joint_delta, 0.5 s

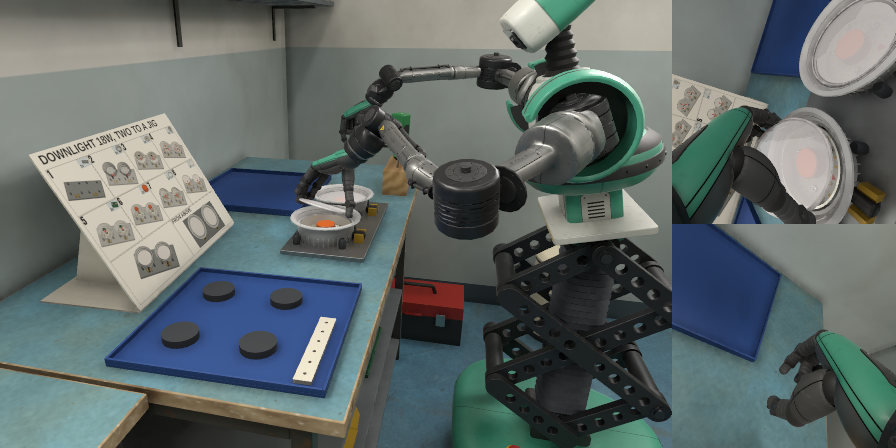R joints 127 70 -113 105 68 -62 52, 595 -336 902, 1 -1 -100, 98 -18 1, 18, tips 15 23 124, 15 70 126, 6 44 75, -10 40 66, -21 39 59. L joints 79 53 -66 120 44 -77 28, 552 152 862, 18 29 -94, -87 50 -1, 96, tips 16 19 120, 21 -112 121, 4 -110 123, -13 -106 122, -28 -103 103. Torso joints 160. Base. Camera 279 1169 1229, 22 -91 -36, -97 -24 0

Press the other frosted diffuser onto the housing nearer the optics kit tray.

R500500500500500500500499t500500500i500500500m500500500r500500500l500500500 L491500495498488509503500t497492502i499511504m500505501r501504501l500501500 B500500500
